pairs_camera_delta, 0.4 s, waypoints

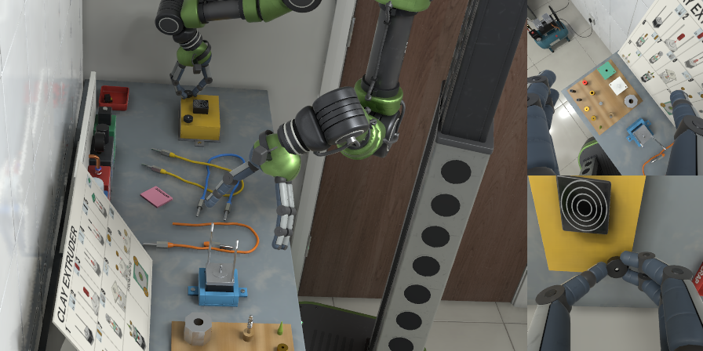R -198 -223 2275, -17 79 59, -95 3 -31, 13, tips 0 -16 144, 12 14 145, -12 15 145. L -29 73 1421, -43 89 12, -79 -44 43, 126, tips 0 75 145, 12 -74 147, -12 -74 147. Base. Camera 1281, 12 -79 -60

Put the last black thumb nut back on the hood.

R: position x=+2 y=+2 z=-2 rotation rx=-8.4 ry=+51.6 rz=+38.5 grip=-13 thumb thumb_x=+0 thumb_y=+28 thumb_z=-15 index index_x=+0 index_y=-28 index_z=-14 middle middle_x=+0 middle_y=-26 middle_z=-13 | L: position x=+0 y=+0 z=+0 rotation rx=-0.1 ry=+0.0 rz=+0.0 | base forward=+0 left=+0 turn_left=+0.0
